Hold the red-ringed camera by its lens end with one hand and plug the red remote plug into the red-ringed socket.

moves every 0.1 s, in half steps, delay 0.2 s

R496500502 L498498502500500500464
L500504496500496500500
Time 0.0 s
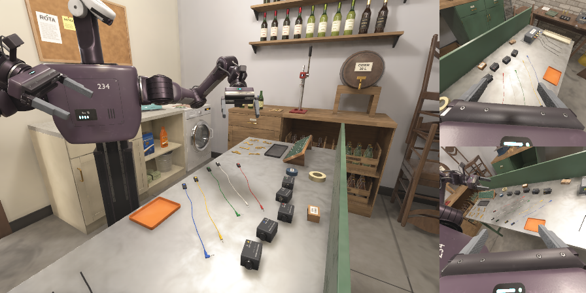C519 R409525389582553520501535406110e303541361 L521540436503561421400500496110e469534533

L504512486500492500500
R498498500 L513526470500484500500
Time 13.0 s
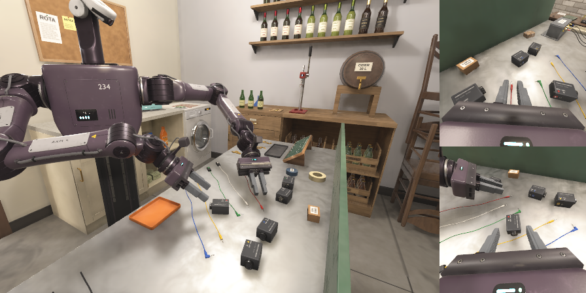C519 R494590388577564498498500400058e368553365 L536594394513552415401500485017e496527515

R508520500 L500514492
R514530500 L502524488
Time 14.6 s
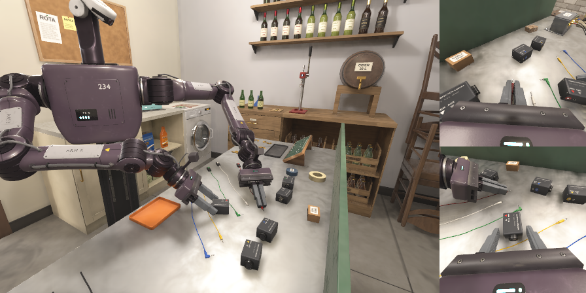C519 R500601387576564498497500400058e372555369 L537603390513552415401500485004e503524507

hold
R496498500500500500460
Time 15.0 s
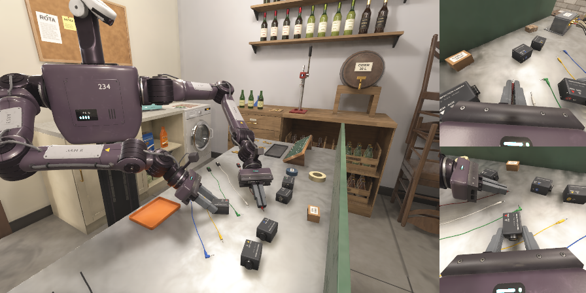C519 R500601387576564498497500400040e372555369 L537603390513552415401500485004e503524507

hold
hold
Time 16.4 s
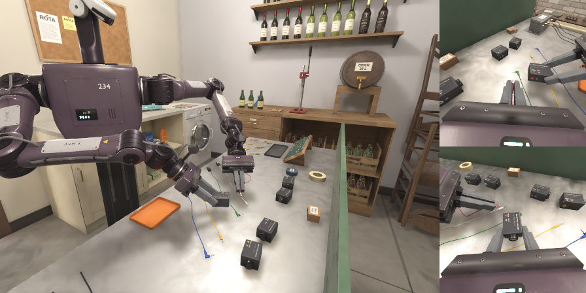C519 R500595387577564499498500400039e373553368 L517594400503552414400500496004e492521520

L476498487
L491498478500502500500
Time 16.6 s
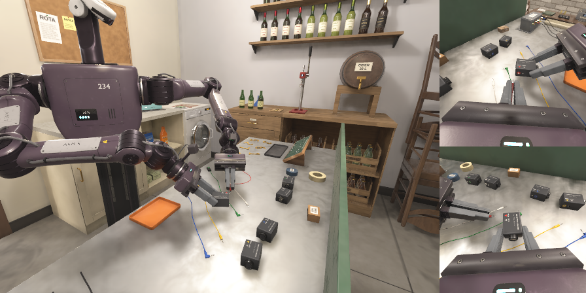C519 R500595387577564499498500400039e373553368 L510594401499552414400500501004e488520523

L497498484
L498498492
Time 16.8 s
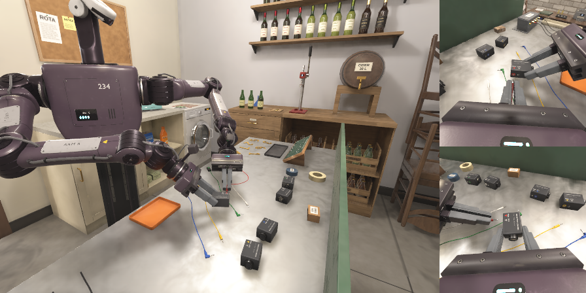C519 R500595387577564499498500400039e373553368 L509594399498552414400500502004e489520523

hold
hold
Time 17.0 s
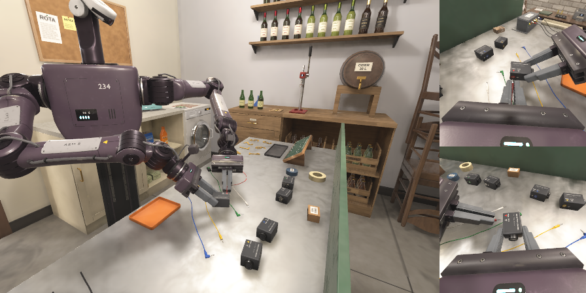C519 R500595387577564499498500400039e373553368 L509594397498552414400500503004e490521521

hold
L498498500
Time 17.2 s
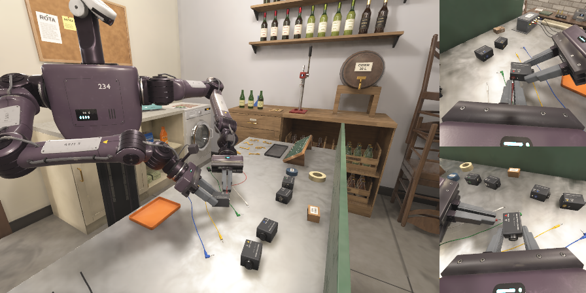C519 R500595387577564499498500400039e373553368 L509594397498552414400500503004e491521521

hold
hold
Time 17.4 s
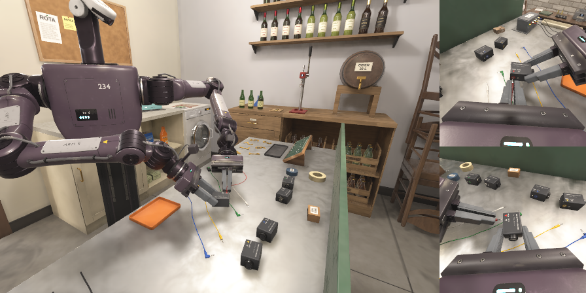C519 R500595387577564499498500400039e373553368 L509594397498552414400500503004e491521521

hold
L496498500
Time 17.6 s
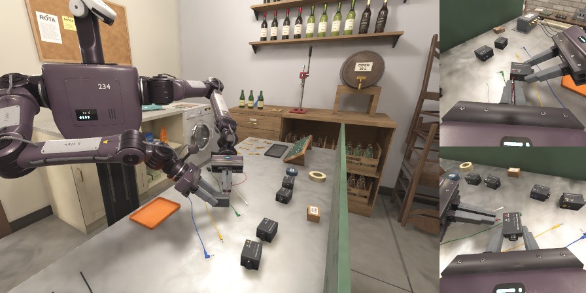C519 R500595387577564499498500400039e373553368 L509594397498552414400500503004e491521521

L496498498
L498496496
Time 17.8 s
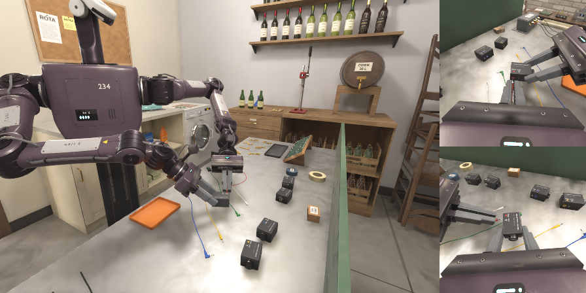C519 R500595387577564499498500400039e373553368 L509594397498552414400500503004e491521521

L498496494
L498498494
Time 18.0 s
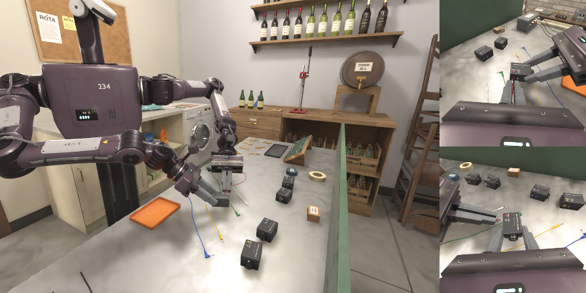C519 R500595387577564499498500400039e373553368 L508594397498552414400500503004e491521521

L498498494
L498498494
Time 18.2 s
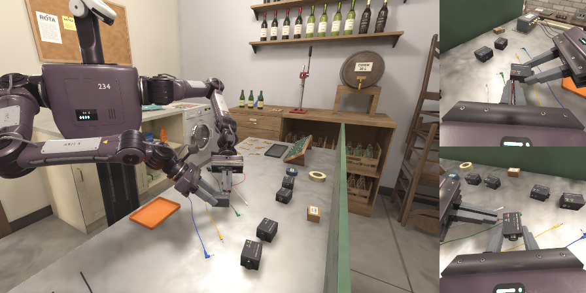C519 R500595387577564499498500400039e373553368 L508594396498552414400500503004e492521520

L498498492
hold
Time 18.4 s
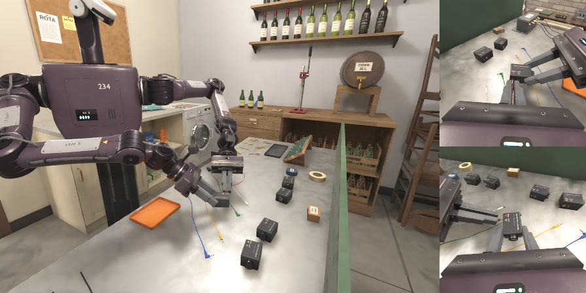C519 R500595387577564498497500400039e373553368 L508594395498552415400500503004e492521520

L498496496
hold
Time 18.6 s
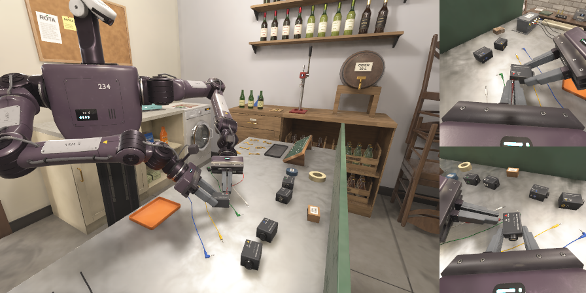C519 R500595387577564498497500400039e373553368 L508594395498552415400500503004e493521519

hold
hold
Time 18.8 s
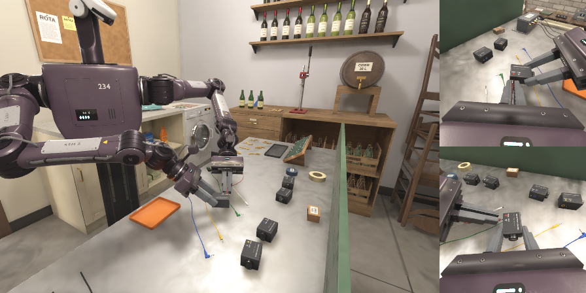C519 R500595387577564498497500400039e373553368 L509594395498552415400500503004e493521519

L496498496
R496498510 L496498494
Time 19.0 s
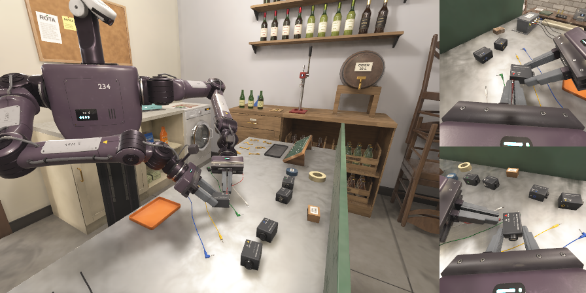C519 R500595387577564497497500400039e373553368 L508594395498552415400500503004e493521519

R498498512502496500500 L498498492
R498496514502494500500 L498496490498500500500
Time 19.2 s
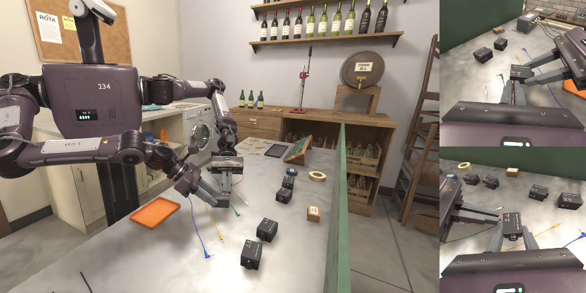C519 R500595387577564497497500400039e373553368 L508594394498552415400500503004e493521519

R499496518 L498496488
R497496522502492498500 L498496486
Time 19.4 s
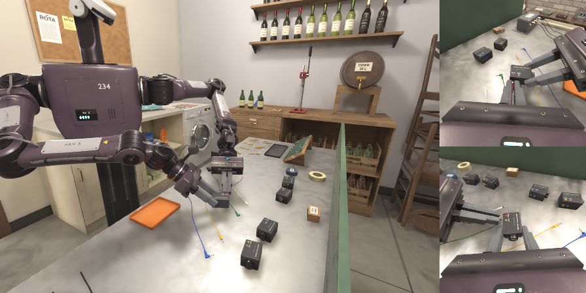C519 R500595387576565497497500400039e373553368 L508594394498552415400500503004e493521518

R497496524 L496496486496498500500
R499496526504490498500 L498494486
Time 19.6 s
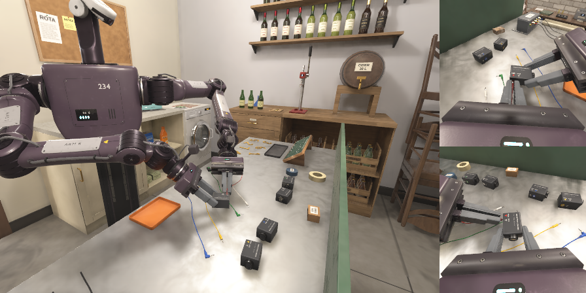C519 R500595387576565497496499400039e373553368 L509594393498552415400500502004e494521518

L498494490496502498500
R499494522 L496494490496504498500
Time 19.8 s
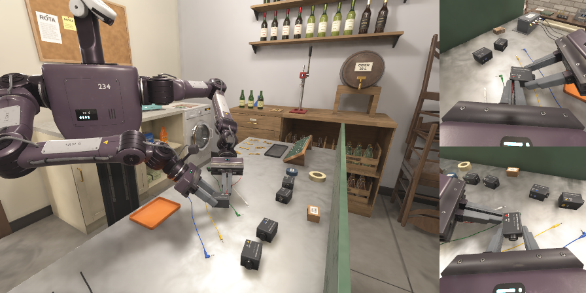C519 R500596387576564497497500400039e373553368 L508594393498552415400499502004e494521518

R497494518502492500500 L496494494
R496494514502494500500 L496494500
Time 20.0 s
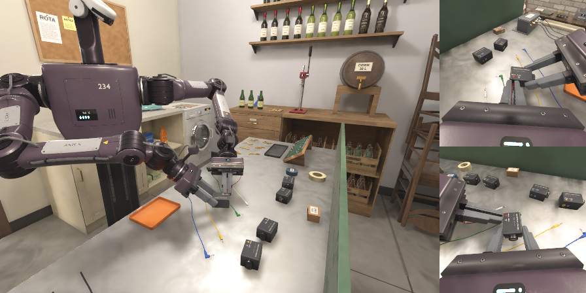C519 R500596387577564498497500400039e373553368 L509594393498552415400500503004e494521518

R498496508502496500500 L498494504498500500500
R498496502500498498500 L498496504500498500500
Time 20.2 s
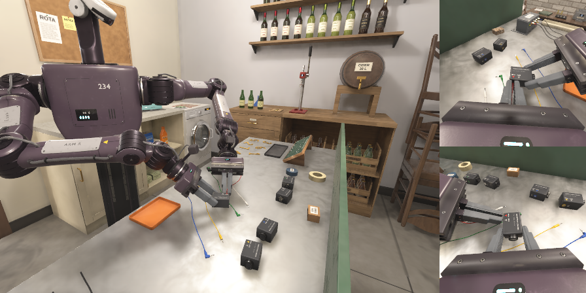C519 R500595387576564498497500400039e373553368 L508594393497552414400500503004e494521518

R496498498500500498500 L496496504
R496498498500502500500 L496498504
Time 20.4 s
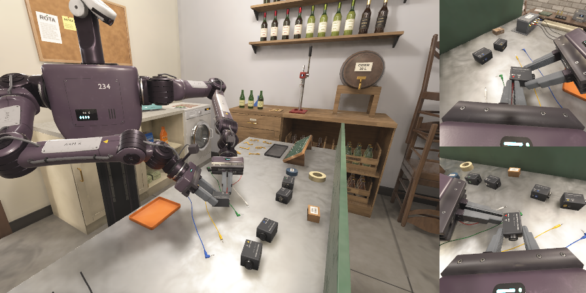C519 R500595388577564499498500400039e373553368 L509594394497552414400500503004e494521518

hold
hold
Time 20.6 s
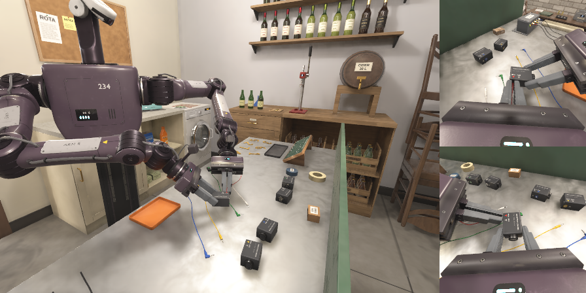C519 R500595388577564499499500400039e373553368 L508594394498552414400500502004e494521518

R498508496 L498506502e504510494
R498516496 L498516500
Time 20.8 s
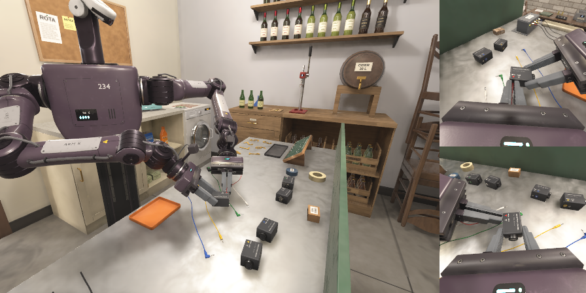C519 R500595388577564499498500400039e373553368 L508594394498551414400500502004e493521518

R498524498 L498524500
R498526500 L498526500
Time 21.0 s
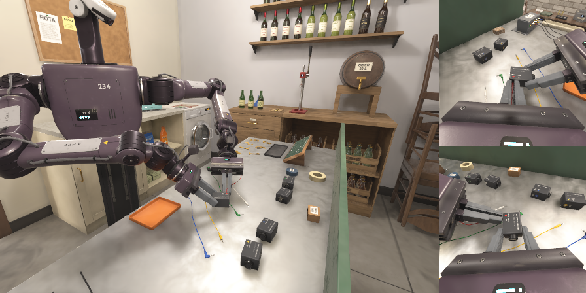C519 R500596388577564499498500400039e373553368 L508595394498551414400500502004e494522518

R498518500 L498518500
R496508502 L496508502
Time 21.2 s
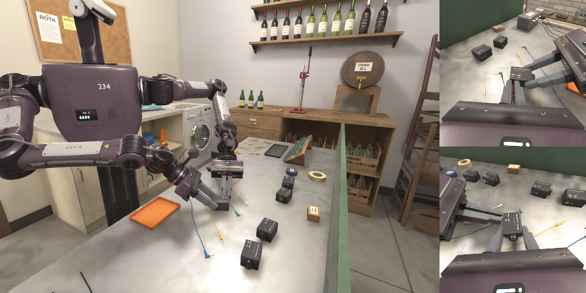C519 R500599387577564498498500400039e373554369 L508598393498551414400500502004e495522517

R496502502
hold
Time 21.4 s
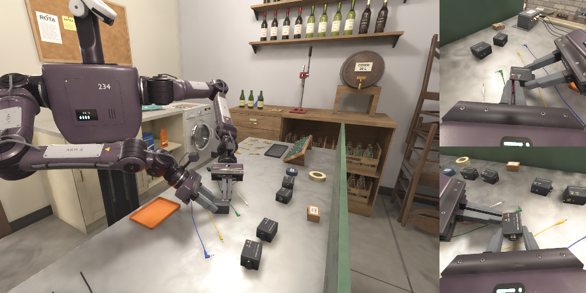C519 R500601387577564498498500400039e372555369 L509600393498551414400500502004e496522516

hold
hold
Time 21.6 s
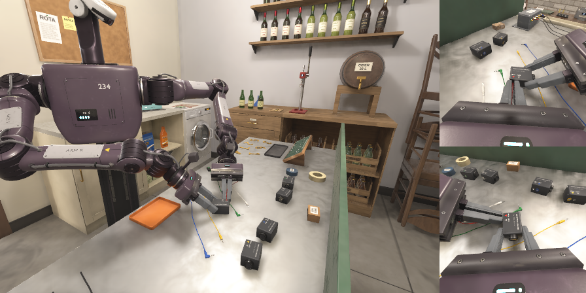C519 R500601387577564498498500400039e372555369 L508600393498552414400500502004e496522515

R498498500500500500517 L498498500500500500511
Re502506506
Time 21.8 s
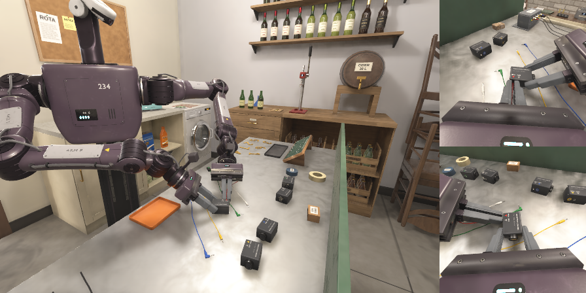C519 R500601387577564498498500400039e372555369 L508600393498552414400500502004e496522515

hold
hold
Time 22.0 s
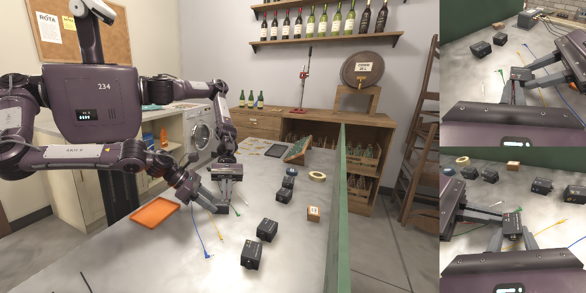C519 R500601387577564498498500400039e372555369 L508600393498552414400500502004e497522515

hold
hold
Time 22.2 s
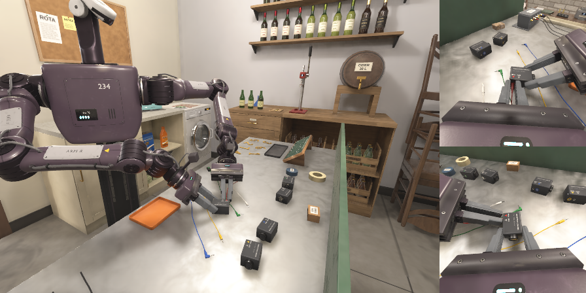C519 R500601387577564498498500400046e372556369 L508600393498552414400500502015e497522515

R494492502 L498492506
R486484502 L498484514
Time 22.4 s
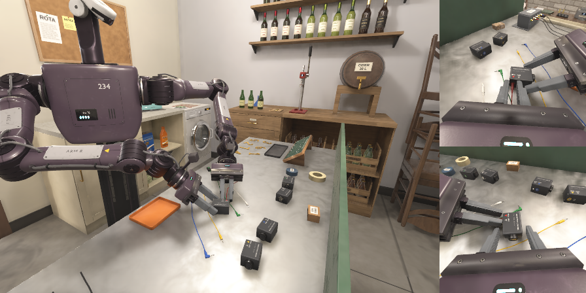C519 R500601387577564498498500400056e372556369 L508600393498552414400500502015e497522515

R476468501 L497472526
R466450499 L497456536e457492539
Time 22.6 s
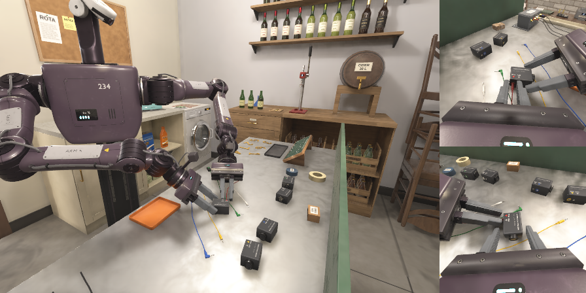C519 R500601387577564498498500400056e372556369 L509599394498552414400500502015e496522516

R460432501e490490488 L497440542e445486546
R456422501e481484479 L497426546e439478544
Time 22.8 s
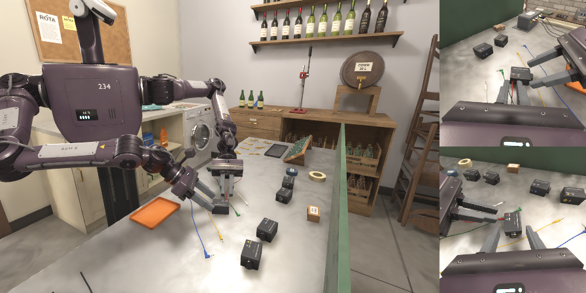C519 R497597387577564498498500400056e370555368 L509596397498552414400500502015e493521519

R458426501 L497430544e441478538
R468440501 L497444534e455482523
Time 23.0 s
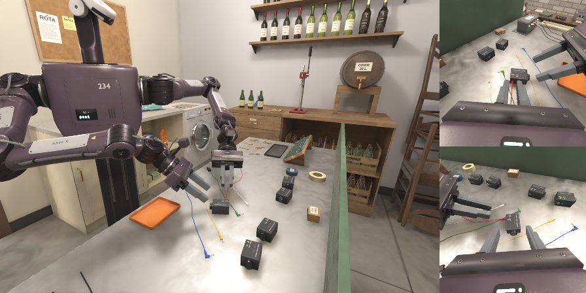C519 R493589388577564498498500400056e367554366 L509589402498552414400500502015e487519524

R480462501 L499466520500502500500e476492511
R492484500 L500486508e494498502
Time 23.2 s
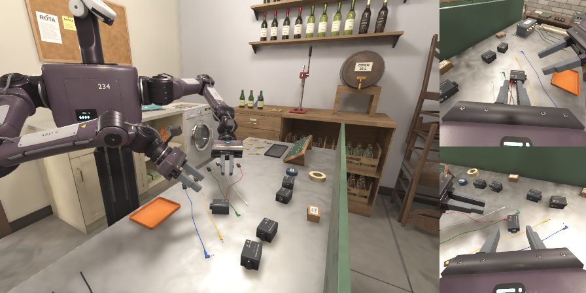C519 R488581388577564498498500400056e365552363 L509581407498552414400500502015e479517529

hold
hold
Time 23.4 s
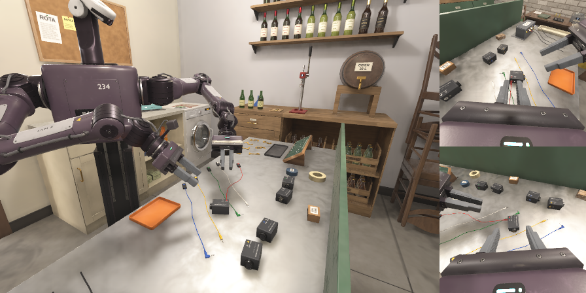C519 R487577388577564498498500400056e364550362 L509579408498552414400500503015e476516531

hold
hold
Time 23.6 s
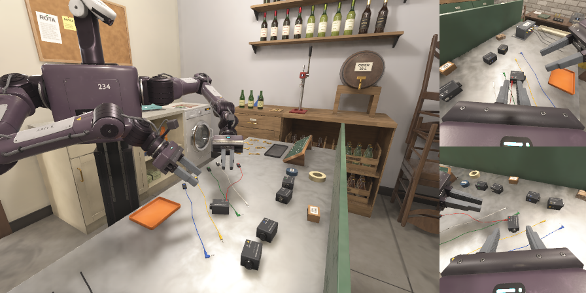C519 R487578387577564498498500400056e364550362 L509579408498552415400500503015e476515531

L496498502
hold
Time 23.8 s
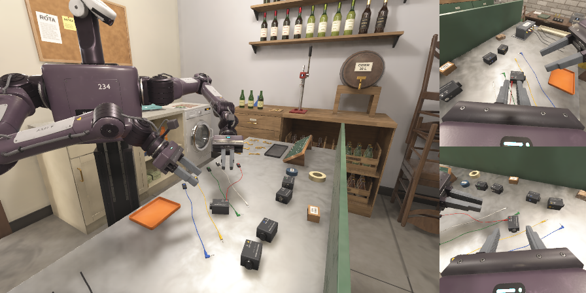C519 R487578388577564498498500400056e364550362 L509579408498552415400500503015e476515531

hold
hold
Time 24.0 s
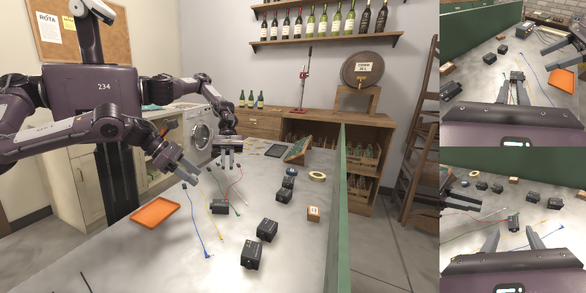C519 R487578388577564498498500400056e364550362 L509579408498552414400500503015e476515531

hold
hold
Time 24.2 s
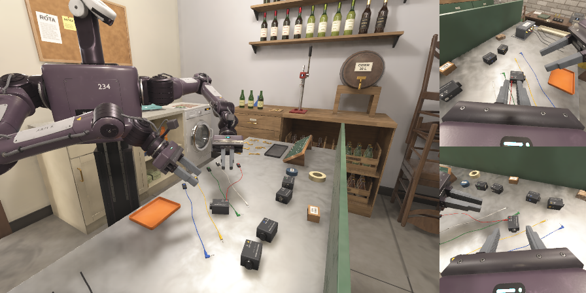C519 R487578388577564498498500400056e364550362 L509579408498552414400500503015e476515531

hold
hold
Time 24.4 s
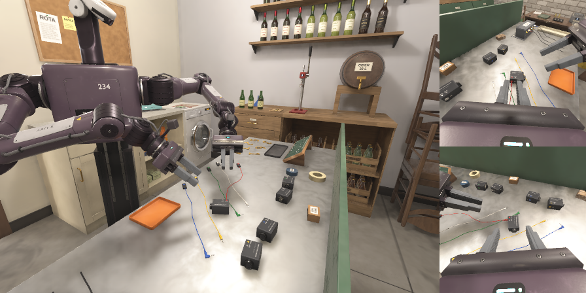C519 R487578388577564498498500400056e364550362 L509579408498552414400500503015e476515531

hold
hold
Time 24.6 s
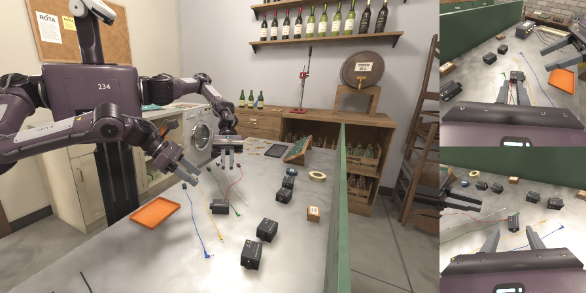C519 R487578388577564498498500400056e364550362 L509579408498552414400500503015e476515531

hold
hold
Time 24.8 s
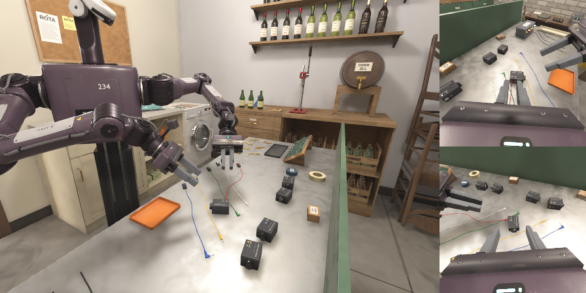C519 R487578388577564498498500400056e364550362 L509579408498552414400500503015e476515531

done
